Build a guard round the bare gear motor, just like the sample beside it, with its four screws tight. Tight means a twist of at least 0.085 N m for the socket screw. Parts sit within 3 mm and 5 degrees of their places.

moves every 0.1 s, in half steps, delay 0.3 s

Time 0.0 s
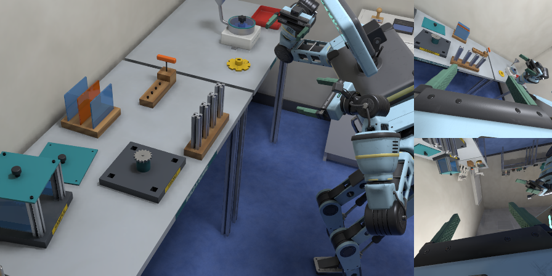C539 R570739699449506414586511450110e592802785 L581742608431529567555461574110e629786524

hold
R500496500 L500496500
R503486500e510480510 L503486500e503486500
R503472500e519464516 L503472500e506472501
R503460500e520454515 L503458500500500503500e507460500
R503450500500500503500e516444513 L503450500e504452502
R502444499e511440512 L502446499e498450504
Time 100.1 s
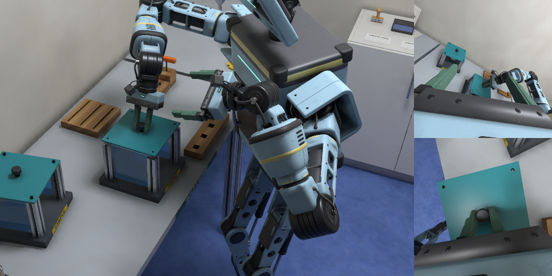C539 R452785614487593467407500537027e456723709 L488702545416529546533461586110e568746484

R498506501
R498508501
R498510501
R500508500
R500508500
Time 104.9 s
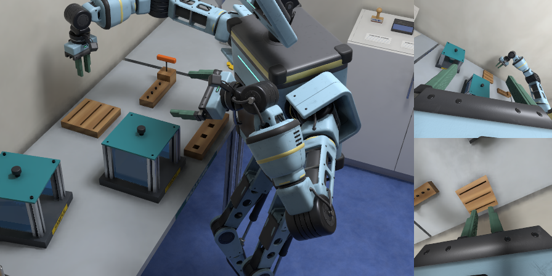C539 R398773681500600500440500420024e466722721 L486702546418529549537461585110e561746480

B507533428
B507534426
B507534426
B507533429
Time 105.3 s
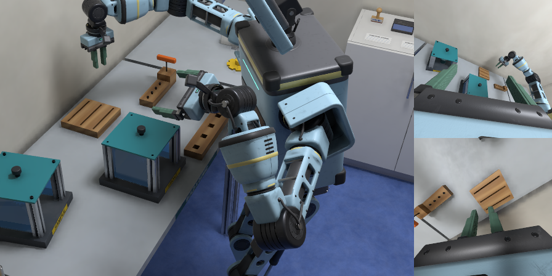C539 R413773696500600500426500432024e488722724 L475702548428529563551461577110e535746470

B506530434
B505525443
B504521454
B503515467
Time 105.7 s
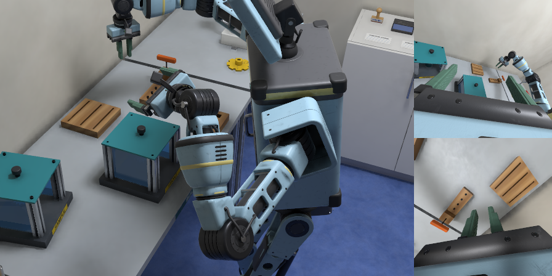C539 R434773712500600500414500450024e513722722 L462702554443529577567461564110e505746464

B501508481
hold
hold
hold
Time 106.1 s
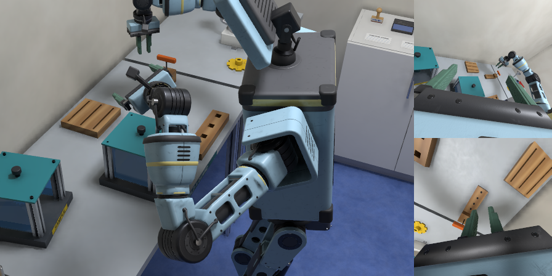C539 R448773718500600500408500461024e525722720 L456702558453529584574461555110e489746464

hold
hold
hold
hold
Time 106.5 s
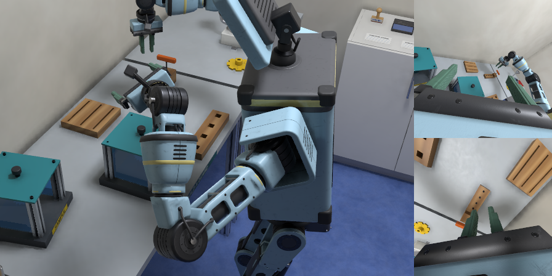C539 R449773719500600500408500461024e525722720 L456702559454529584574461554110e490746464

hold
R500512500
R500526500
R498550501
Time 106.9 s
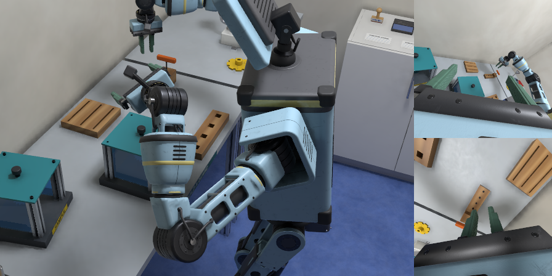C539 R448773719500600500408500461024e525722720 L456702559454529584574461554110e490746464

R498572501
R498590501
R498600501
R497604502e489536495
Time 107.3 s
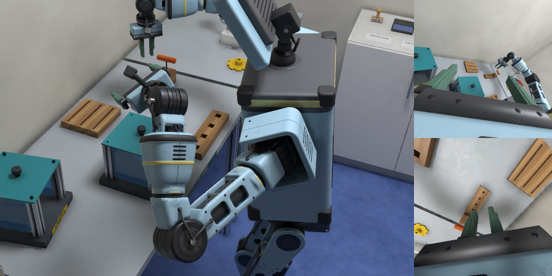C539 R448781719500600500408500461024e525726720 L456702559454529584574461554110e490746464

R497600502e487534492
R498592501e486536490
R499580498e488534489
R500560500500498500500
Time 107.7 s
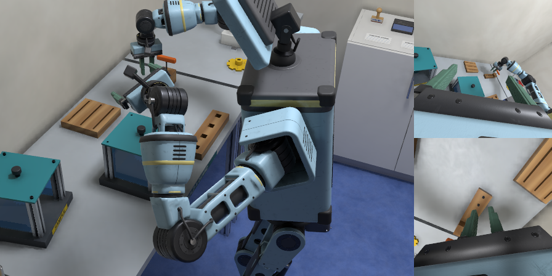C539 R448805720500600500408500462024e523734719 L456702559454529584574461554110e489746464

R498536501
R498516501
hold
hold
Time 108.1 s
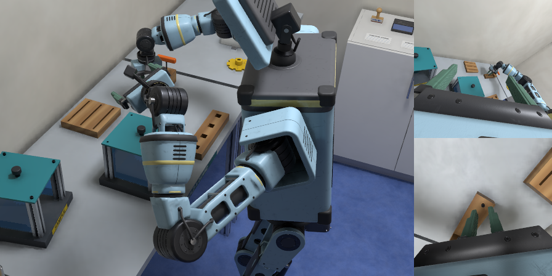C539 R447818719501600500408500461024e520740717 L456702559454529584574461554110e490746464

R502506499
R502512499
R500520500
R500524500
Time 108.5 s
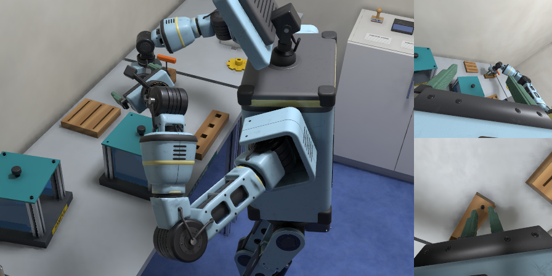C539 R447820719500600500408500461024e520741717 L456702559454529584574461554110e490746464

R502522499
R502516499
R500508500
hold
